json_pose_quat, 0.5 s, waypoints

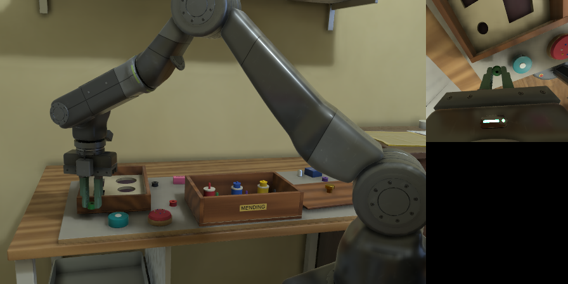R 593 343 63, 0 0 -100, -61 -80 0, 19. Base. Camera -307 580 421, 82 -52 -22, -53 -85 4
{"arm": {"position": [0.593, 0.343, 0.063], "rotation": [0.000, -0.948, 0.320, 0.001], "gripper": 0.019}, "base": [0.000, 0.000, 0.000]}

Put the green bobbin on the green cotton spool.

{"arm": {"position": [0.528, 0.166, 0.103], "rotation": [-0.001, -0.948, 0.320, 0.001], "gripper": 0.009}}
